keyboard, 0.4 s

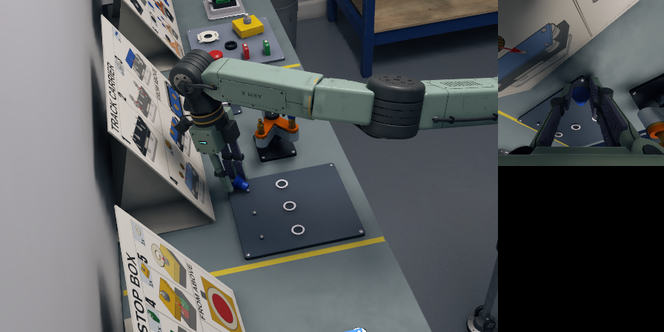R -111 899 998, 18 98 -9, 44 0 90, 29. Camera 923, -5 66 75, 100 8 0

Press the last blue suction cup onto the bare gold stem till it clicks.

> r26 i4 e2 j4 x27
